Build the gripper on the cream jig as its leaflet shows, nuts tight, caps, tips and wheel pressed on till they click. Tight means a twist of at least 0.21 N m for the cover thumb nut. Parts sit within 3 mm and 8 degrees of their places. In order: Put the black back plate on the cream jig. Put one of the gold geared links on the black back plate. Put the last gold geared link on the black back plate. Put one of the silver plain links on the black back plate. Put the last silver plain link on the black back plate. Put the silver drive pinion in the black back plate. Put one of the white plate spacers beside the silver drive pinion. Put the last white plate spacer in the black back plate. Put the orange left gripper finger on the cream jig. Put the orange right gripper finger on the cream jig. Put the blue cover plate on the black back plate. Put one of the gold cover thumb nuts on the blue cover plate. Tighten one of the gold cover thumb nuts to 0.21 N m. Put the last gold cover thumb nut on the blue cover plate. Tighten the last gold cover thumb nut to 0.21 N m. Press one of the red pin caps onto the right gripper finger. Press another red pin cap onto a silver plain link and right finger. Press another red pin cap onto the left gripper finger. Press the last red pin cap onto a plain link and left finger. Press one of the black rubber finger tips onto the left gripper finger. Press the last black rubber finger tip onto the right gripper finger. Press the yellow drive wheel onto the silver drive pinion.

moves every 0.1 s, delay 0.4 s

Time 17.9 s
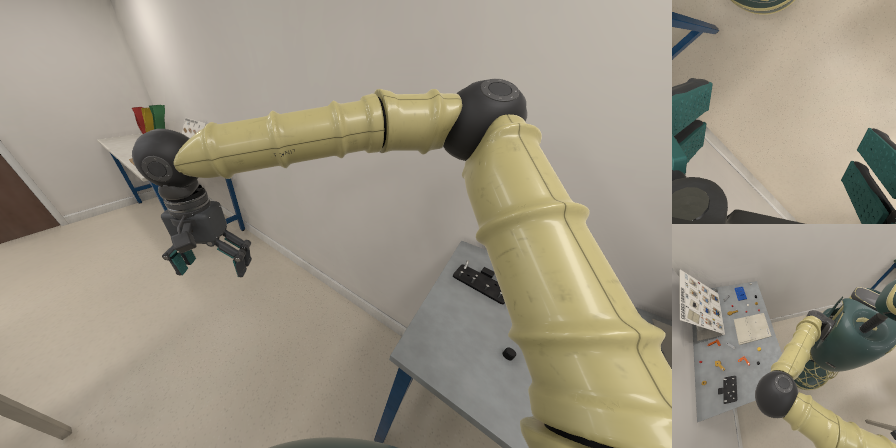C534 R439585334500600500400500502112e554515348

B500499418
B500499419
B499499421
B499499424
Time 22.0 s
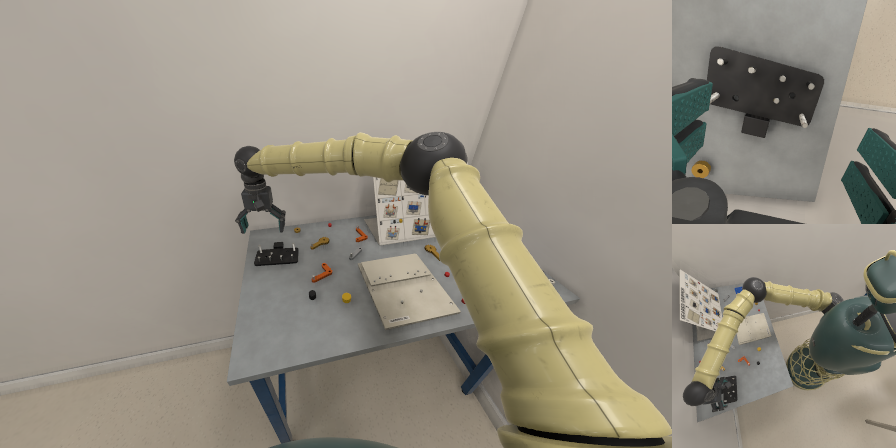C534 R440611407500600497400499491112e548535354

R501500500
hold
R500499500
R499501500500500500460
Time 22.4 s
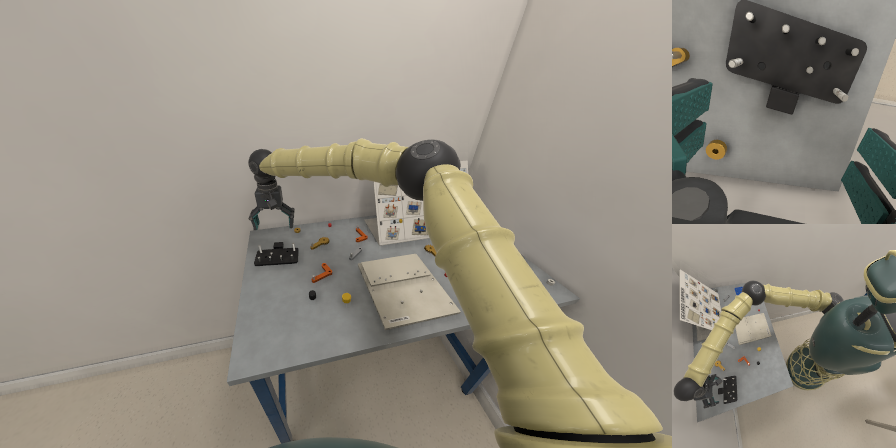C534 R445616418500600499401499488112e546539355

R500511500500500499460
R500521500500500499460
R500526500500500500469
R500526500
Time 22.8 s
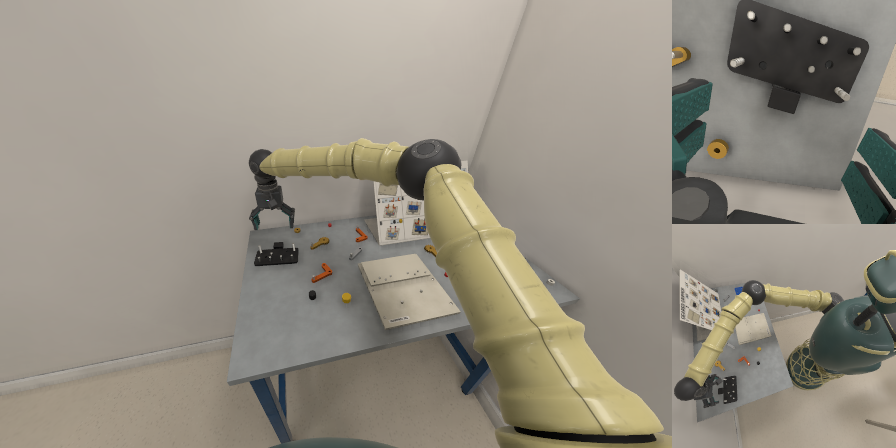C534 R445616418500600500401500488111e547538355

R500524500
R500520500
R500517500
R500513499
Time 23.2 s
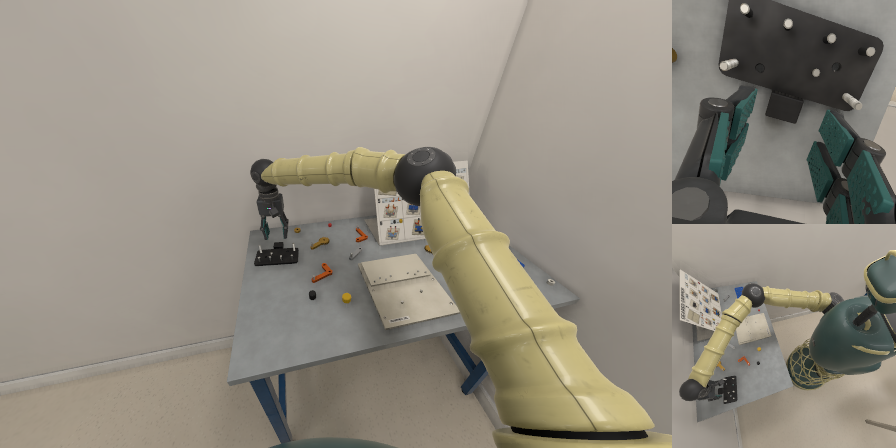C534 R445625418500600500401500488056e546542356

R500509499
R500507500
hold
hold
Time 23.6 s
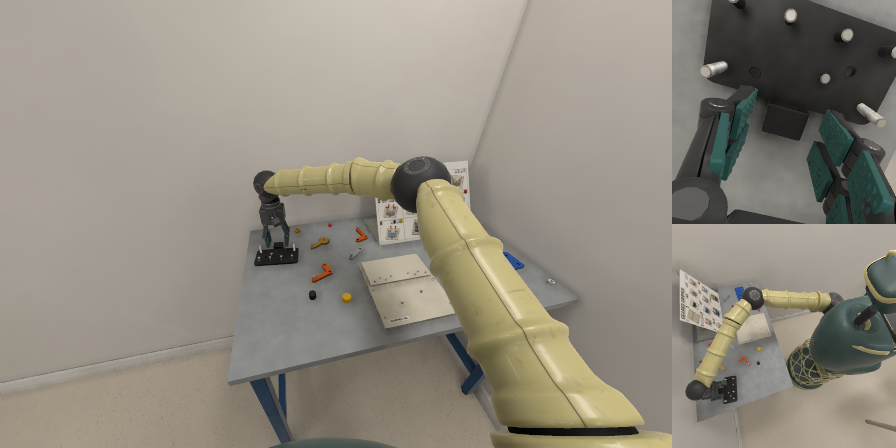C534 R445633418500600500401500488056e546547358

hold
hold
hold
R500500500500500500460
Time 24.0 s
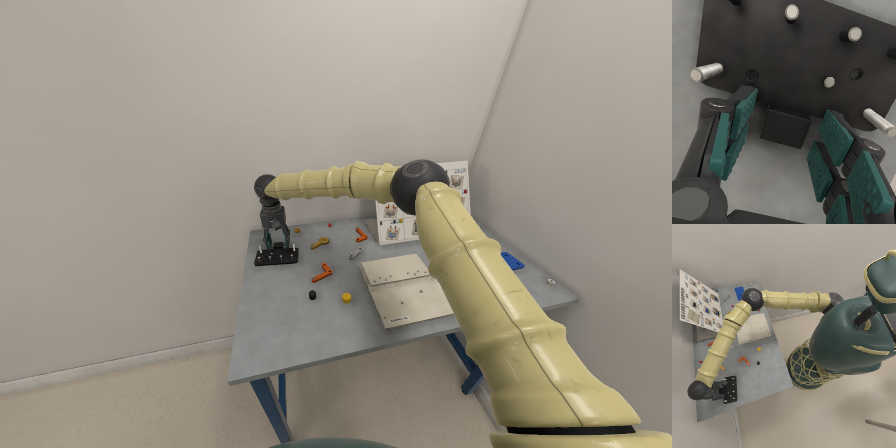C534 R445636418500600500401500488056e546549358

R500500499500500500460
R500500499500500500460
R500500500500500500462
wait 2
R500498500
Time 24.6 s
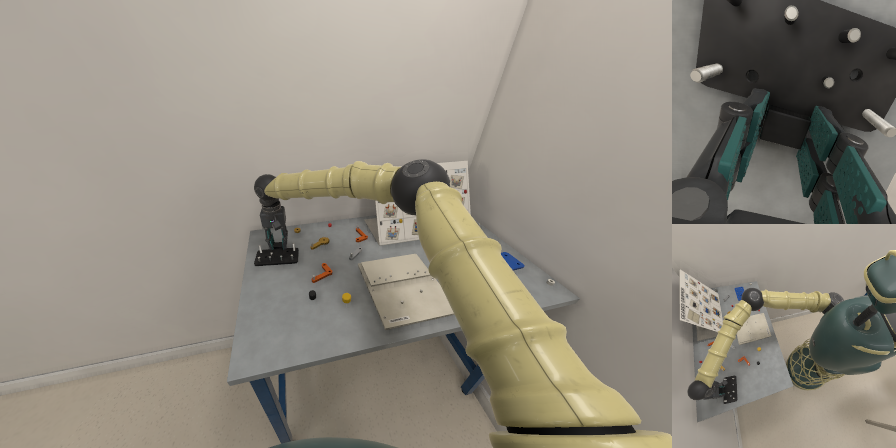C534 R445636418500600500401500488036e546549358

R500496500
R503490498500503500500
R510481493500508500500e510481496
R521476487500516500500
R533476480499524500500
R541480474498530500500
R545483472498533500500
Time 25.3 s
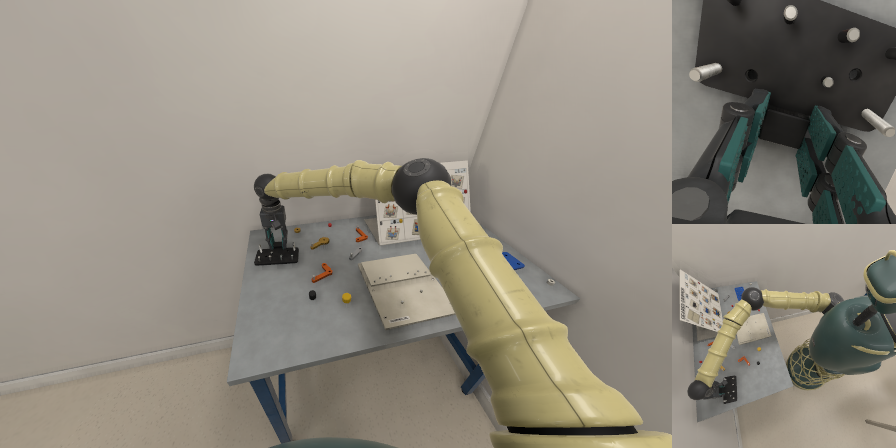C534 R445634417500600500400500490036e547548358

R546486471499534500500e542466484
R546489471499535500500e540467482
R546493471498535500500e538470480
R547497471498535500500
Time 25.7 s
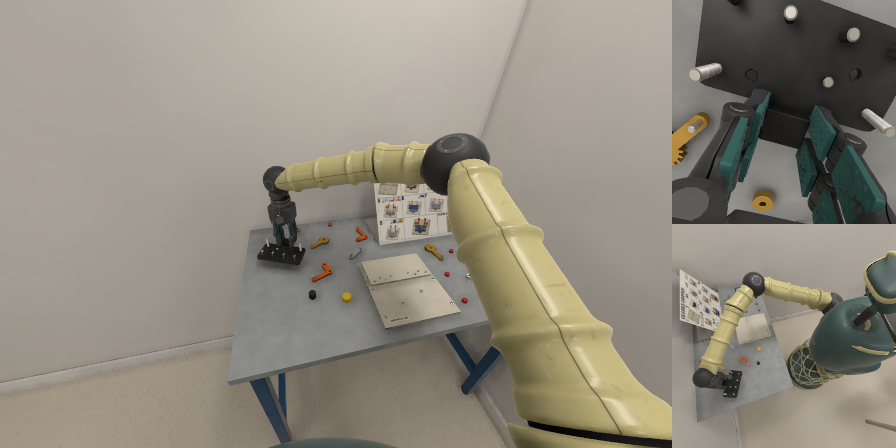C534 R458625410500600501403499524036e561534354

R548499470498536500500
R547499470499536500500
R547499471499535500500
R547499471499535500500e530475473
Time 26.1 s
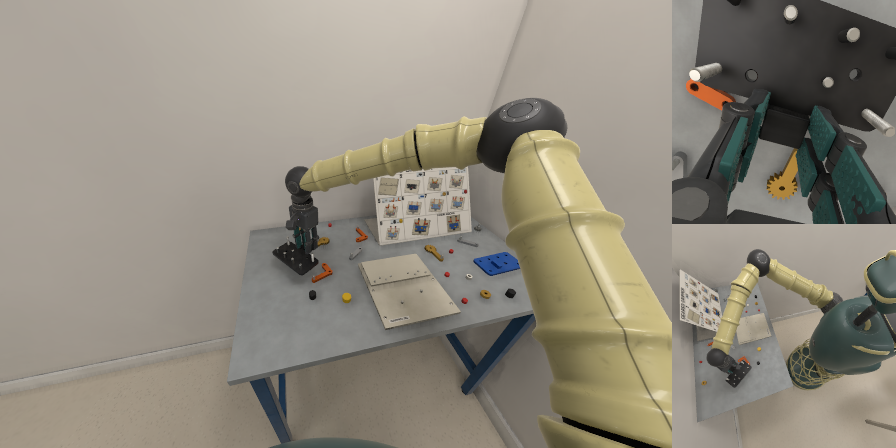C534 R478621398500600501428499569036e579519347

R546500471499535500500e528475471
R546500470499535500500e527476469
R546501470499535500500e526478468
R547501471499535500500e525479468
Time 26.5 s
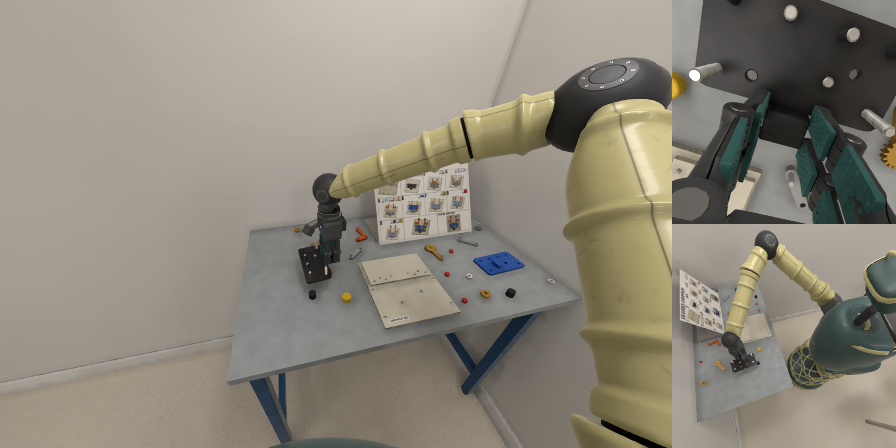C534 R499622385500600501474499597036e594508336

R547502471499535500500e524480467
R546502471500535500500e522480465
R546503471500534500500e519481465
R546503471500534500500e517482465
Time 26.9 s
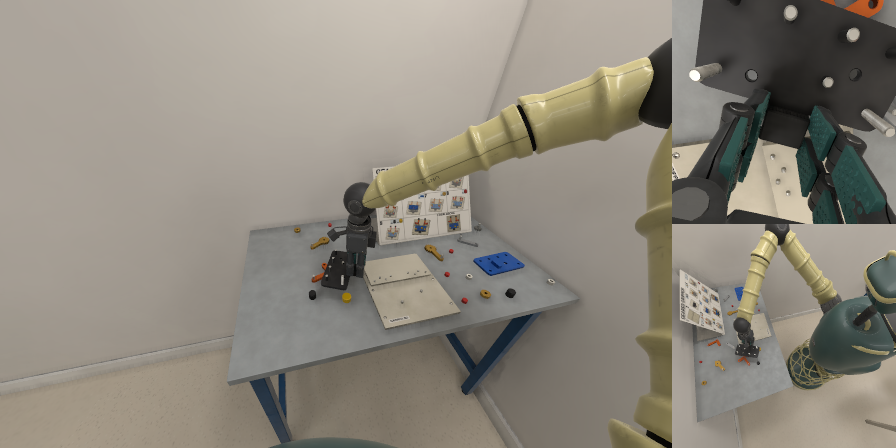C534 R520623373501600501528499596036e606497322

R543504473500533500500e514484467
R538505477500529500500e510486471
R530505482500522500500
R521504487500515499500
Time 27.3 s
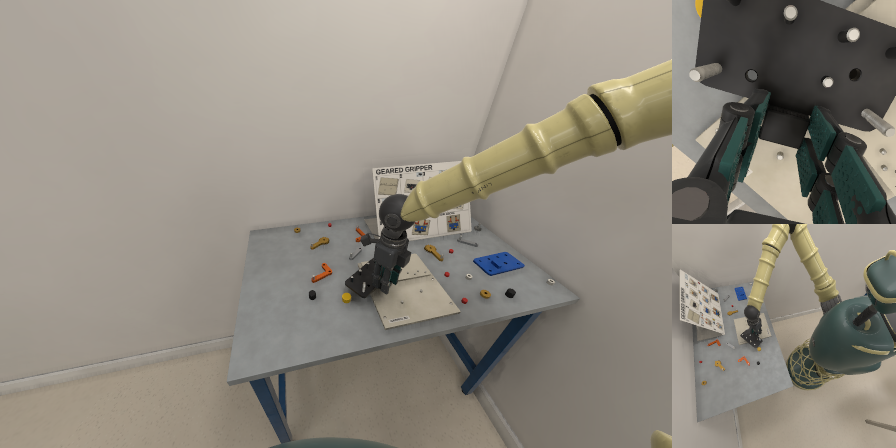C534 R541625360500600500573500568036e616489308

R512502493500509499500
hold
R500498500
R499498500501500500500
